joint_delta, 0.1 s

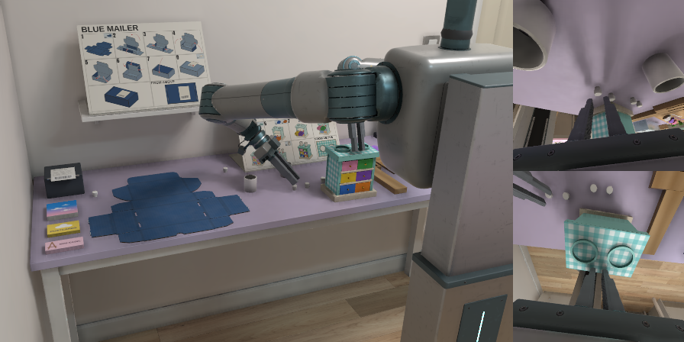R joints 80 21 -84 101 -78 97 81, 480 -35 182, -37 0 -93, 0 -100 0, 14. L joints 76 32 -107 67 -43 70 -108, 596 134 42, -40 -58 -71, 82 -57 0, 23. Torso joints 764. Base. Camera -884 783 762, 87 -30 -39, -32 -95 1

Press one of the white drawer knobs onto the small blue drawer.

R500502500502500500500500 L500499500500500499501500 B500500500
